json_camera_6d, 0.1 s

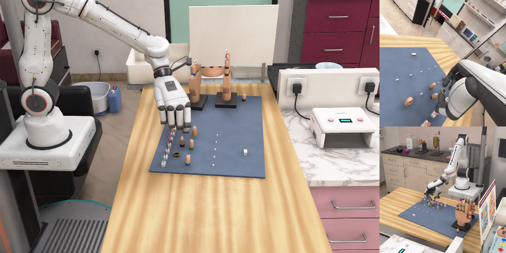R -31 14 1466, 6 89 45, 36 40 -84, 10, tips 24 44 155, 25 90 157, 9 62 105, -14 57 94, -30 56 84. Base. Camera 823, -2 -86 -50
{"arm": {"position": [-0.031, 0.014, 1.466], "rotation": [0.929, -0.214, 0.300, 0.364, 0.397, -0.843], "gripper": 0.010, "thumb": [0.024, 0.044, 0.155], "index": [0.025, 0.090, 0.157], "middle": [0.009, 0.062, 0.105], "ring": [-0.014, 0.057, 0.094], "little": [-0.030, 0.056, 0.084]}, "base": [0.000, 0.000, 0.000]}

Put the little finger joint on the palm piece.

{"arm": {"position": [-0.031, 0.020, 1.467], "rotation": [0.934, -0.205, 0.294, 0.353, 0.388, -0.851], "gripper": 0.010, "thumb": [0.024, 0.044, 0.155], "index": [0.025, 0.089, 0.156], "middle": [0.009, 0.062, 0.106], "ring": [-0.014, 0.057, 0.093], "little": [-0.030, 0.056, 0.085]}, "base": [0.000, 0.000, 0.000]}
